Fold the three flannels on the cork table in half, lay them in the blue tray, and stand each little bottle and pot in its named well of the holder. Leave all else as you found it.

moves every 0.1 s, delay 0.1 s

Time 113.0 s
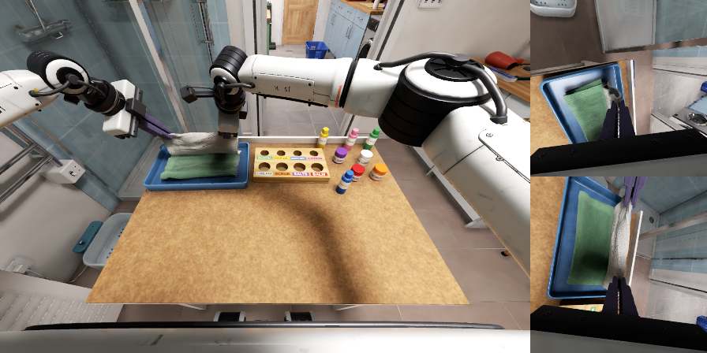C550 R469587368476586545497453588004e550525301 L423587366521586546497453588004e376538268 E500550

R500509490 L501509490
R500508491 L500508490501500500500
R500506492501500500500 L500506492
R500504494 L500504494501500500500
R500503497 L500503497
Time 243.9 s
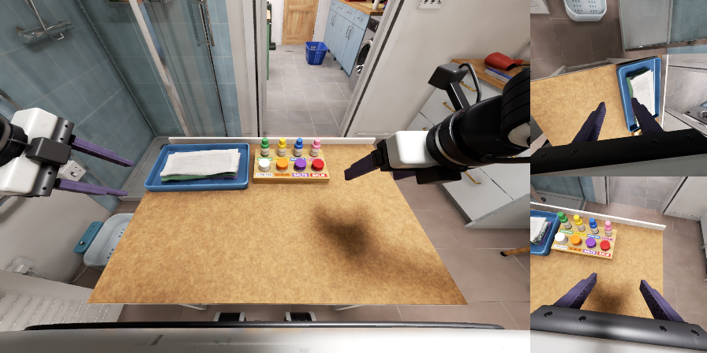C550 R561575315500588547600500501100e631524256 L419578315521589540500460591060e362532227 E500550

hold
hold
hold
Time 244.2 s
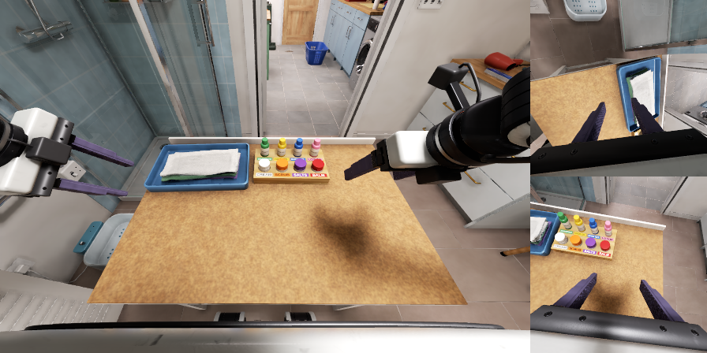C550 R561575315500588547600500501100e631524257 L419578315521589540500460591060e362532227 E500550

hold
hold
hold
hold
hold
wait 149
done
